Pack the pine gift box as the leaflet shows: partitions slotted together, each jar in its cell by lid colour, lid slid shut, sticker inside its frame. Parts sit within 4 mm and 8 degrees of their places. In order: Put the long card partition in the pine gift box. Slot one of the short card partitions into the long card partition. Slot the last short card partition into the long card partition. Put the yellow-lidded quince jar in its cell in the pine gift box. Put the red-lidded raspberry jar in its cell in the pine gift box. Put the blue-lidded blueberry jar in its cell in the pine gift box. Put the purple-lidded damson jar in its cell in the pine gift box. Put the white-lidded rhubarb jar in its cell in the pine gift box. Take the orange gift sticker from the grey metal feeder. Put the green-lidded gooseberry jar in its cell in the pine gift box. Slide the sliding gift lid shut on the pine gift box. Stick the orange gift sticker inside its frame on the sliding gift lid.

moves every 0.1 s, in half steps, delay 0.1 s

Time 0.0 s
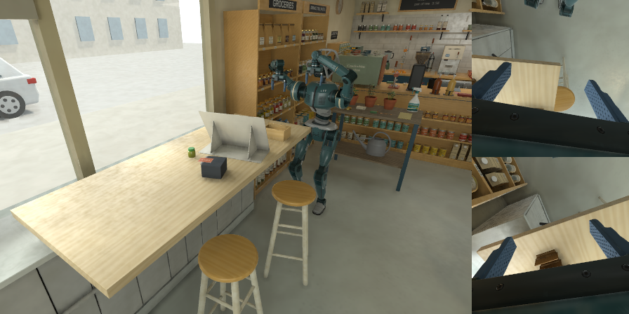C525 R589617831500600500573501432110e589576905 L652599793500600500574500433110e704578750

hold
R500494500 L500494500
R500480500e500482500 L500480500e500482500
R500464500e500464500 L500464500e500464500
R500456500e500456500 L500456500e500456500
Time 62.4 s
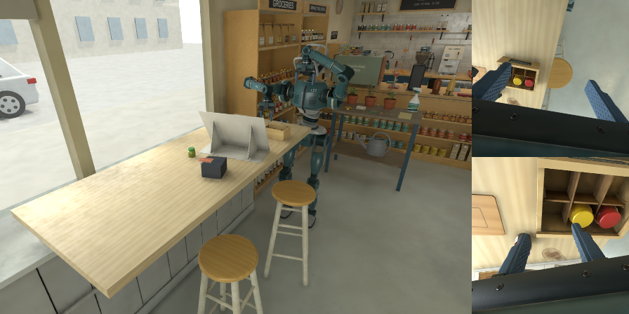C525 R549649721493597477595499469062e526595804 L619587738500600500582500443110e676566701

R407502572510552494500e490506558
R407500570510552494500
R407500570508552492500
R407500572508554492500
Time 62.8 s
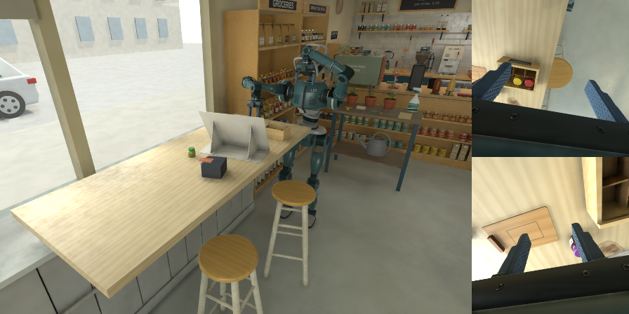C525 R528649736489599488575500434062e523597818 L619587738500600500582500443110e676566701

R409500572506552492500
R409500570506552490500e500506542
R409500568504552490500
R413498565504550490500
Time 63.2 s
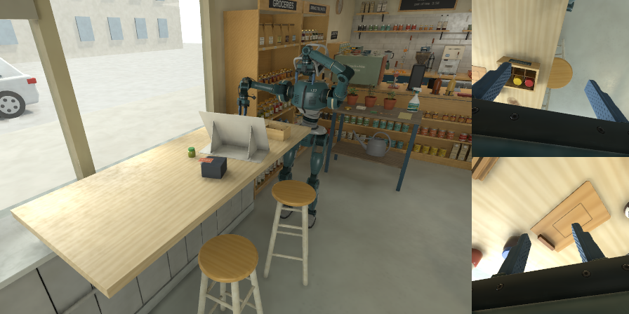C525 R507649752493600496542500409062e522600829 L619587738500600500582500443110e676566701

R422500559502544492500
R440500546502534494500
R461500530502524496500
R479500513
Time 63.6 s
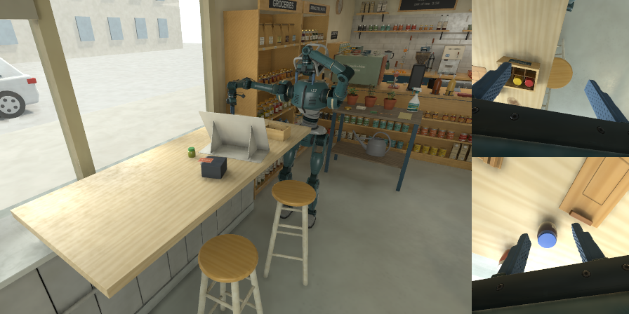C525 R490649765499600500510500400062e522602833 L619587738500600500582500443110e676566701

R494500504
R500500500500500500500
hold
R498502500
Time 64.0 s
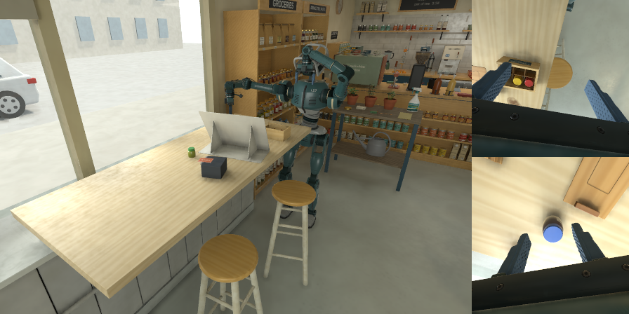C525 R488649767500600500505500400062e522602833 L619587738500600500582500443110e676566701

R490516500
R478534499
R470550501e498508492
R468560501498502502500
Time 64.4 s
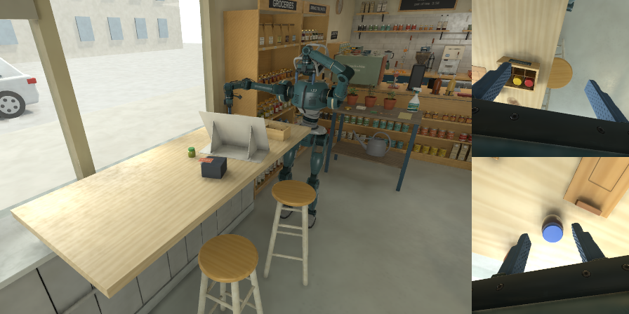C525 R485652767500600500505500400062e522603832 L619587738500600500582500443110e676566701

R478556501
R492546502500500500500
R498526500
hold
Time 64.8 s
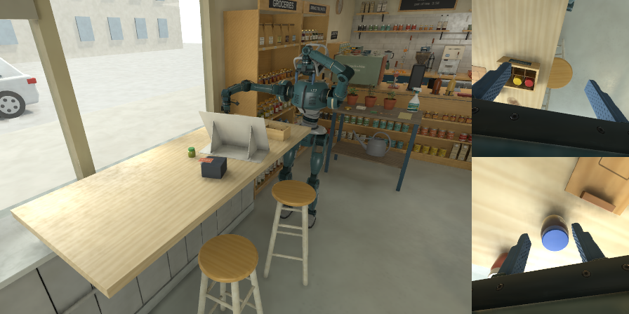C525 R481664767500600500504500400062e521606831 L619587738500600500582500443110e676566701

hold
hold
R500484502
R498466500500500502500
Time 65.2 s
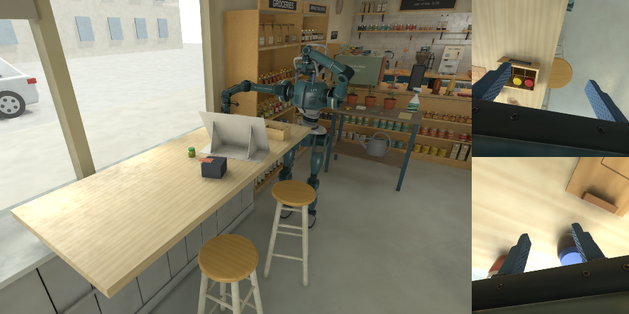C525 R481665767500600500504500400062e521607831 L619587738500600500582500443110e676566701

R490448496500500508500
R478438487499500518500
R459458478499500532500
R445480470498500542500e502484488
